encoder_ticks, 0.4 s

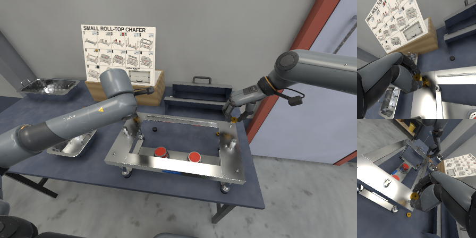R joints 93 81 -88 110 134 -55 -53, 527 -159 226, 1 1 -100, 4 100 1, 18, tips 18 31 123, 25 66 125, 6 63 124, -14 43 56. L joints 35 68 -37 130 40 -96 83, 544 249 202, 0 1 -100, -89 -46 0, 17, tips 17 -31 123, 25 -65 124, 6 -65 124, -14 -43 56. Torso joints 626. Base. Camera 131 9 603, 70 8 -71, 12 -99 0
3108,2967,1045,3298,3572,1421,1445,18,18,31,123,25,66,125,6,63,124,-14,43,56,2449,2823,1631,3525,2499,956,2998,17,17,-31,123,25,-65,124,6,-65,124,-14,-43,56,626,0,0,2048

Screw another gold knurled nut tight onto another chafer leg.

3108,2967,1045,3298,3572,1421,1445,3,18,40,121,24,58,123,6,61,123,-13,43,56,2446,2824,1631,3526,2498,957,2999,3,19,-43,120,24,-58,122,6,-60,122,-13,-43,56,626,0,0,2048
